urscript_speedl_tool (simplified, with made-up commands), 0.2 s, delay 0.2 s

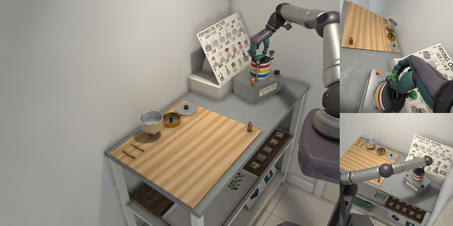R 400 657 1346, 0 100 0, -98 0 -19, 22, tips 15 25 125, 23 63 125, 6 62 125, -10 40 66, -21 39 60. Base. Camera 1769, -5 59 81, 100 8 0

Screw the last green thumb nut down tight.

speedl(in_tool([0.000, -0.002, -0.003, 0.02, 0.01, 1.97]), a=5)
rq_move(244)
set_thumb([0.000, 0.000, 0.000])
set_index([0.001, -0.014, -0.004])
set_middle([0.000, -0.009, 0.001])
set_ring([0.000, 0.000, -0.011])
set_little([0.005, 0.000, -0.007])
set_base([0.000, 0.000, 0.00])
